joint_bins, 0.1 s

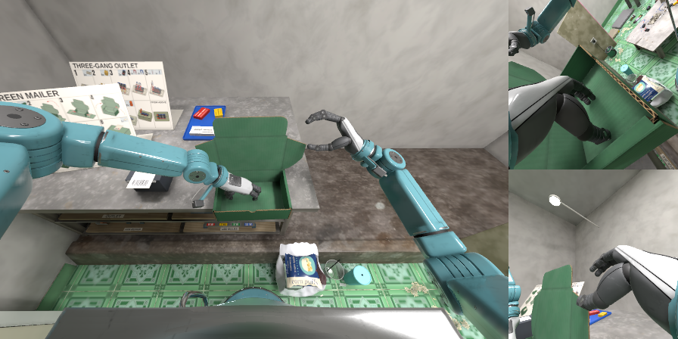R joints 26 33 -14 86 140 -50 -52, 523 -165 1082, 10 97 -21, 64 10 76, 56, tips 15 11 125, 21 83 125, 4 83 126. L joints 95 28 -124 101 82 -17 -17, 440 42 867, 18 -1 -98, -3 100 -1, 68, tips 14 -6 124, 21 -89 125, 4 -89 125. Torso joints 341. Base. Head 0 50. Camera 132 -1 1392, 64 0 -77, 0 -100 0

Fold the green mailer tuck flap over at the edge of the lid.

128 121 123 133 122 139 130 149 128 128 128 128 128 128 128 128 128 128 128 128 128 128 128 128 182 128 128 128 128 128 128 128 128 128 128 128 128 128 128 128
